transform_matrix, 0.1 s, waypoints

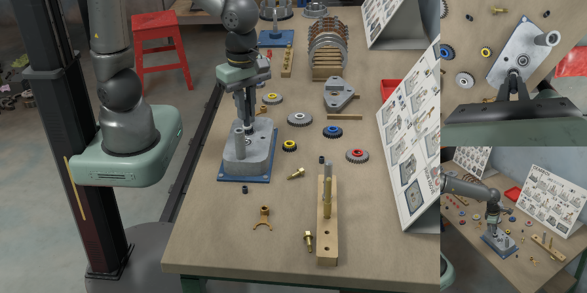R 389 -124 99, 0 0 -100, -77 -64 0, 14. Camera 550 -1071 638, -20 81 -55, 98 18 -9
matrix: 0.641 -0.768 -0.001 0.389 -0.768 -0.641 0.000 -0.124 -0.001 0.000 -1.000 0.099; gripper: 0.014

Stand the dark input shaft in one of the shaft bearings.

matrix: 0.641 -0.768 -0.002 0.389 -0.768 -0.641 0.004 -0.124 -0.005 -0.001 -1.000 0.098; gripper: 0.025
